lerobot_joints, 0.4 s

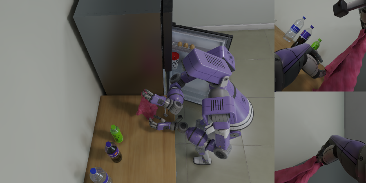R joints 72 -1 -76 106 -65 -94 21, 502 68 1209, 82 -57 -5, 38 48 79, 0, tips 15 39 125, 21 51 126, 9 53 127, -13 47 122. L joints 2 21 -21 120 104 26 -22, 457 120 971, 78 -60 -14, -62 -73 -29, 28, tips 15 -25 124, 21 -68 125, 4 -69 125, -13 -69 121. Torso joints 475. Camera 285 829 2410, 18 -53 -83, -98 -15 -12
{"right_j1.pos": 72.0, "right_j2.pos": -1.4, "right_j3.pos": -75.8, "right_j4.pos": 105.7, "right_j5.pos": -65.3, "right_j6.pos": -93.8, "right_j7.pos": 21.0, "right_grip.pos": 0, "right_thumb_x.pos": 14.6, "right_thumb_y.pos": 39.1, "right_thumb_z.pos": 125.2, "right_index_x.pos": 21.3, "right_index_y.pos": 50.6, "right_index_z.pos": 125.7, "right_middle_x.pos": 9.0, "right_middle_y.pos": 53.4, "right_middle_z.pos": 126.7, "right_ring_x.pos": -12.5, "right_ring_y.pos": 46.8, "right_ring_z.pos": 122.0, "left_j1.pos": 2.2, "left_j2.pos": 21.4, "left_j3.pos": -20.8, "left_j4.pos": 120.3, "left_j5.pos": 104.2, "left_j6.pos": 25.7, "left_j7.pos": -22.4, "left_grip.pos": 29, "left_thumb_x.pos": 15.0, "left_thumb_y.pos": -25.1, "left_thumb_z.pos": 124.5, "left_index_x.pos": 21.1, "left_index_y.pos": -67.7, "left_index_z.pos": 125.1, "left_middle_x.pos": 3.8, "left_middle_y.pos": -68.5, "left_middle_z.pos": 125.3, "left_ring_x.pos": -12.5, "left_ring_y.pos": -68.7, "left_ring_z.pos": 121.4, "t1.pos": 475.2}

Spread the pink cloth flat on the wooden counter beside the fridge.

{"right_j1.pos": 72.0, "right_j2.pos": -1.4, "right_j3.pos": -75.8, "right_j4.pos": 105.7, "right_j5.pos": -65.3, "right_j6.pos": -93.8, "right_j7.pos": 21.0, "right_grip.pos": 0, "right_thumb_x.pos": 21.5, "right_thumb_y.pos": 84.1, "right_thumb_z.pos": 98.7, "right_index_x.pos": 18.1, "right_index_y.pos": 23.6, "right_index_z.pos": 110.8, "right_middle_x.pos": 4.6, "right_middle_y.pos": 38.6, "right_middle_z.pos": 117.8, "right_ring_x.pos": -12.5, "right_ring_y.pos": 46.7, "right_ring_z.pos": 122.0, "left_j1.pos": 2.3, "left_j2.pos": 21.4, "left_j3.pos": -20.8, "left_j4.pos": 120.3, "left_j5.pos": 104.2, "left_j6.pos": 25.7, "left_j7.pos": -22.4, "left_grip.pos": 29, "left_thumb_x.pos": 15.0, "left_thumb_y.pos": -25.0, "left_thumb_z.pos": 124.4, "left_index_x.pos": 21.2, "left_index_y.pos": -67.9, "left_index_z.pos": 125.1, "left_middle_x.pos": 4.3, "left_middle_y.pos": -68.0, "left_middle_z.pos": 125.0, "left_ring_x.pos": -12.5, "left_ring_y.pos": -68.8, "left_ring_z.pos": 121.4, "t1.pos": 475.3}
